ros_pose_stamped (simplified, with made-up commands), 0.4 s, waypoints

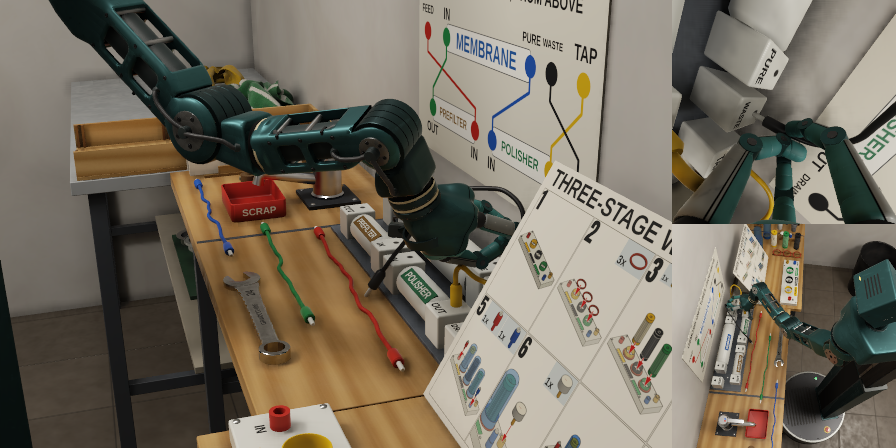R 502 -482 119, 89 -12 -44, 43 -9 90, 9, tips 0 18 127, 9 5 151, -9 5 151. Base. Camera -184 -1300 538, 44 83 -34, 88 -48 -3
pose: {position: {x: 0.5024, y: -0.4819, z: 0.1185}, orientation: {x: 0.646, y: 0.549, z: 0.356, w: 0.394}}
gripper: {position: 0.0090}
thumb: {thumb_x: 0.0000, thumb_y: 0.0177, thumb_z: 0.1271}
index: {index_x: 0.0092, index_y: 0.0053, index_z: 0.1506}
middle: {middle_x: -0.0088, middle_y: 0.0051, middle_z: 0.1506}
base: {forward: 0.0000, left: 0.0000, turn_left: 0.000}

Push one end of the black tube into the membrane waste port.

pose: {position: {x: 0.4937, y: -0.4814, z: 0.1176}, orientation: {x: 0.647, y: 0.548, z: 0.356, w: 0.393}}
gripper: {position: 0.0065}
thumb: {thumb_x: 0.0000, thumb_y: 0.0175, thumb_z: 0.1272}
index: {index_x: -0.0074, index_y: -0.0044, index_z: 0.1396}
middle: {middle_x: 0.0070, middle_y: -0.0040, middle_z: 0.1397}
